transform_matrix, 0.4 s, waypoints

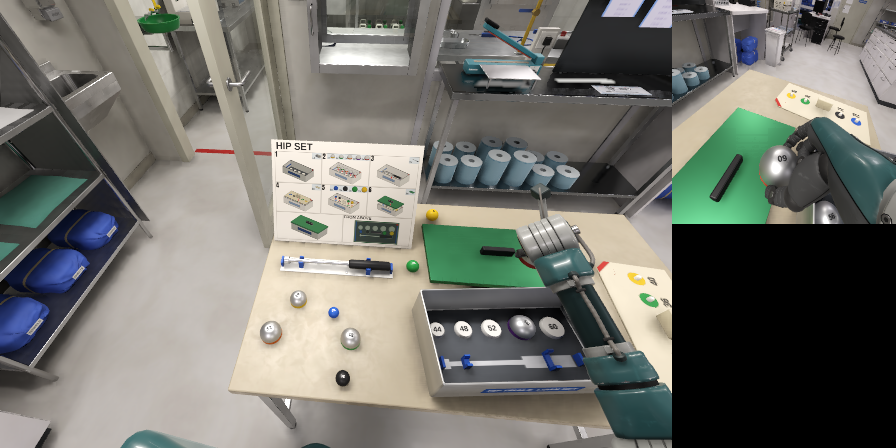R 663 -274 143, 41 12 -90, 27 -96 -1, 35, tips 15 12 124, 14 80 125, 6 45 63, -10 43 56, -22 41 51. Base. Camera 128 25 693, 62 24 -74, 36 -93 0
matrix: 0.869 0.273 0.413 0.663 0.243 -0.962 0.125 -0.274 0.431 -0.008 -0.902 0.143; gripper: 0.035; thumb: 0.015 0.012 0.124; index: 0.014 0.080 0.125; middle: 0.006 0.045 0.063; ring: -0.010 0.043 0.056; little: -0.022 0.041 0.051
base: 0.000 0.000 0.000

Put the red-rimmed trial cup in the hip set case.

matrix: 0.890 -0.159 0.427 0.596 -0.145 -0.987 -0.065 -0.340 0.431 -0.004 -0.902 0.143; gripper: 0.020; thumb: 0.017 0.035 0.120; index: 0.017 0.058 0.121; middle: 0.006 0.044 0.064; little: -0.021 0.041 0.051
